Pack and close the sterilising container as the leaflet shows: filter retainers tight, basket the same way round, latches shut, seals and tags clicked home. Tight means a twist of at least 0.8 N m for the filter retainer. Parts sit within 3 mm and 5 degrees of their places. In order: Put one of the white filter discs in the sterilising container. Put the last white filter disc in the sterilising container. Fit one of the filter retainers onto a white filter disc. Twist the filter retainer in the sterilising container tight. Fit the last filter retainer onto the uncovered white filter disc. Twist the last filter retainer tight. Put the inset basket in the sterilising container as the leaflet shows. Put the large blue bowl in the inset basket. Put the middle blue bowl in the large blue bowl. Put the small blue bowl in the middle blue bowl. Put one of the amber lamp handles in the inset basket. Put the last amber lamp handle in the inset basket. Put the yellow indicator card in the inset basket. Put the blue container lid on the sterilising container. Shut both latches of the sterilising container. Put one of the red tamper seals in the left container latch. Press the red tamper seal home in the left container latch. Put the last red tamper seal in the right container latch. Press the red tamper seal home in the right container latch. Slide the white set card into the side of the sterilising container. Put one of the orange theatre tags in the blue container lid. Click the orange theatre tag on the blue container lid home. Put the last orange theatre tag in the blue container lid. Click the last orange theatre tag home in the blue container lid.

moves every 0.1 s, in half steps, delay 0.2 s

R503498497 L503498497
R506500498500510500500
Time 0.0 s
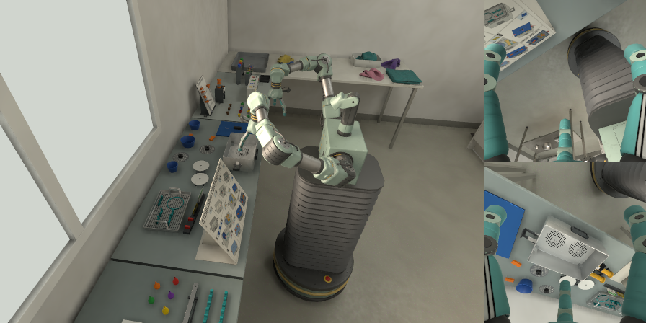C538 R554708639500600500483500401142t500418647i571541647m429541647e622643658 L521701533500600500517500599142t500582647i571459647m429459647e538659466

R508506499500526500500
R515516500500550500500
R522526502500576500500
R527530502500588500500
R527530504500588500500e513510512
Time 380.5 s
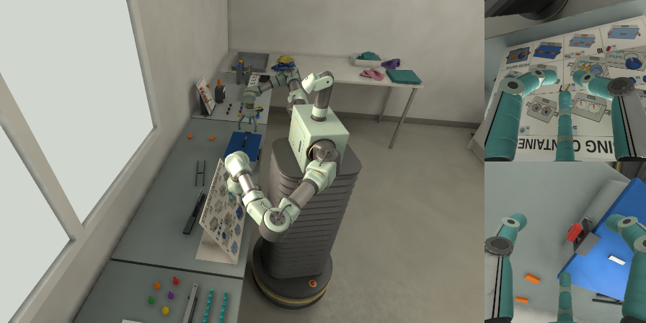C538 R517753663498600500478500402121t500432652i560534648m440535648e582666668 L501727468503599514515513402025t500520647i518490647m482490647e532686399

hold
R499496494500496500500t500508500i495497500m504498500
R494494479500482500500t500515500i490494500m510494500
R481490458500460500500i490495500
R466484427500430500500t500509500i491495499m508495499
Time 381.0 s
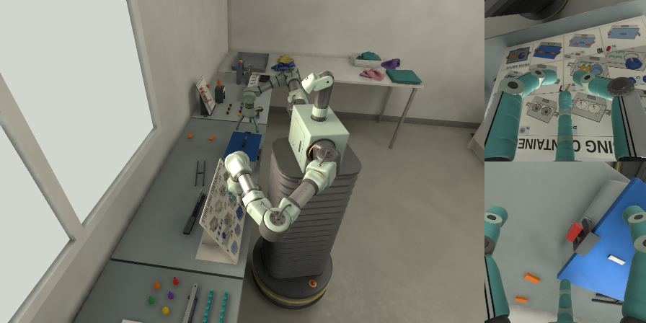C538 R516753662498600500480500402140t500422647i568539647m432539647e582666668 L501727468503599514515513402025t500520647i518490647m482490647e532686399

R451480401502406500500t500505500i491495499m508495499
R443476379502388500500t500504500i491495499m509495499
R440476370502378500500t500504500i490494500m510495500
R438474366502372500500t500506500i489494500m511494500
R435476364500370500500t500507500i489493500m511494500
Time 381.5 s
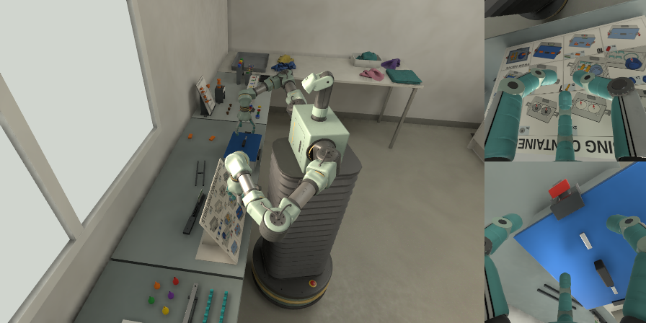C538 R507750644499600500540501408108t500436647i552530646m447530646e573670668 L501727468503599514515513402025t500520647i518490647m482490647e532686399

R435480364500370500500t500508500i489494500m510494500e374566467
R435484362500372500500t500508500i489494500m510494500e366558454
R435488362502370500500t500508500i490494500m510494500e361544442
R435492362502370500500t500508500i490494500m510494500
R435496364500370500500t500510500i490494500m510494500
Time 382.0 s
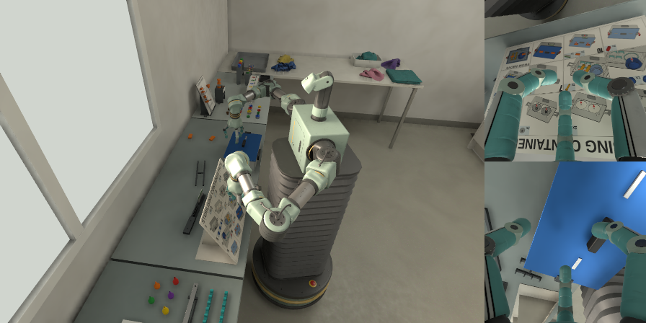C538 R493746615499600500598501482077t500447647i537521646m462522647e549683663 L501727468503599514515513402025t500520647i518490647m482490647e532686400

R435496364500370500500t500512500i490494500m510494500
R435496364500372502500t500512500i490494500m510494500
R437496364500370502500t500512500i490494500m511494500
R437500364500370500500t500513500i496498500m506496500
R437506364500370500500t500513500i496498500m505497500
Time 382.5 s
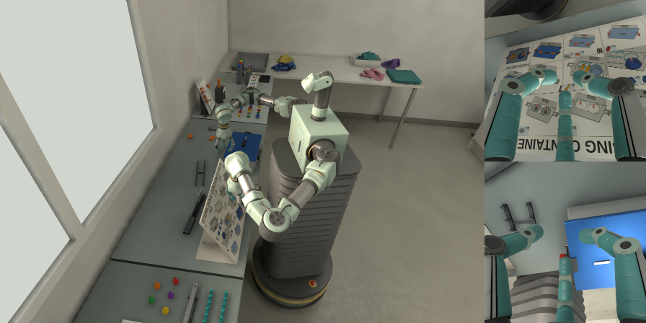C538 R478746585500600500570500571044t500463647i523513647m476514647e520688646 L501727467503599514515513402025t500520647i518490647m482490647e532686399

R436514366500370500500t500510500i499500500m501499500
R438522366498370500500t500505497i490494496m510494496
R438528368498370502500t500504500i498499500m502499500
R438534370498370502500t500507497i492495496m508495496
R439536374498372502500t500498502i503502502m497502502
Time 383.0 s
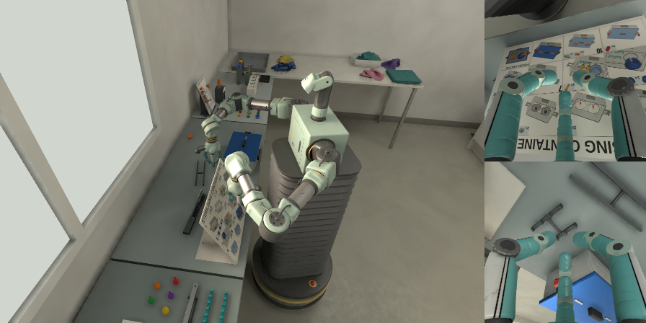C538 R463749555501600500480500598021t500478646i515509645m485508645e498685620 L501727467503599514515513402025t500520647i518490647m482490647e532686399

R441536379500378500500t500501500i499499500m501499500
R449532393500392502500t500506497i492495496m508496496e476514364
R461526412498410502500t500501500i503501501m497502501
R473518438498434502500t500499501
R482510462498456502500i507504503m493504503
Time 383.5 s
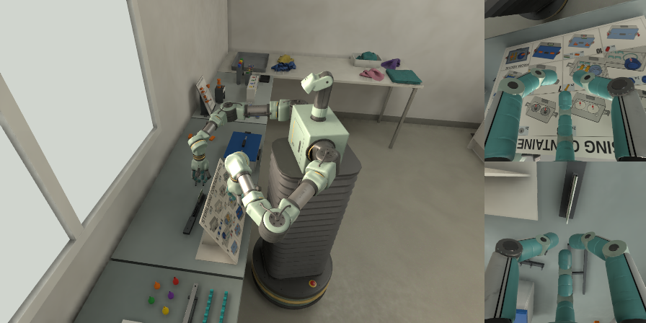C538 R450757529501600501411500545010t500484644i510506644m490506644e488685589 L501727467503599514515514402025t500520647i518490647m482490647e532686399

R492504483
R497500494
R502498500500498500500
hold
hold
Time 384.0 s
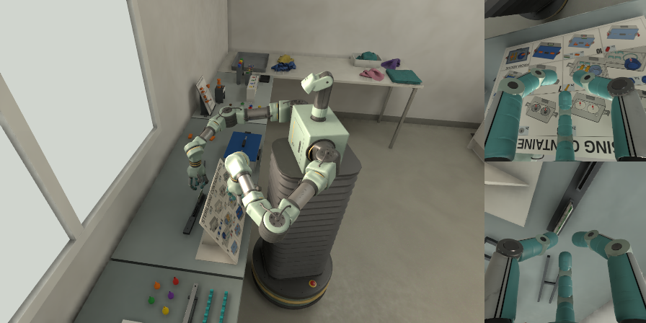C538 R447760522500600500402500521022t500481646i516509646m484509646e488686578 L501727467503599514515514402025t500520647i518490647m482490647e532686399

R506516501
R510536501500498500500
R512550503
R508548503
R506542501
